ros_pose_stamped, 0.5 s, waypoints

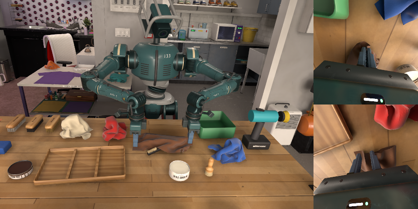R 529 -92 24, 0 -1 -100, -100 1 0, 26. L 517 160 33, -1 0 -100, 100 0 -1, 3. Base. Camera 1350 -55 604, -90 5 -43, 3 100 6
right_pose: {position: {x: 0.5290, y: -0.0923, z: 0.0238}, orientation: {x: 0.704, y: -0.710, z: 0.004, w: 0.005}}
right_gripper: {position: 0.0261}
left_pose: {position: {x: 0.5169, y: 0.1600, z: 0.0331}, orientation: {x: -0.707, y: -0.707, z: 0.003, w: 0.003}}
left_gripper: {position: 0.0030}
base: {forward: 0.0000, left: 0.0000, turn_left: 0.000}

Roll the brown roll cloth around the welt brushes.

right_pose: {position: {x: 0.5352, y: -0.0991, z: 0.0203}, orientation: {x: 0.704, y: -0.710, z: 0.004, w: 0.005}}
right_gripper: {position: 0.0291}
left_pose: {position: {x: 0.5169, y: 0.1600, z: 0.0331}, orientation: {x: -0.708, y: -0.707, z: 0.003, w: 0.003}}
left_gripper: {position: 0.0000}
base: {forward: 0.0000, left: -0.0002, turn_left: 0.000}
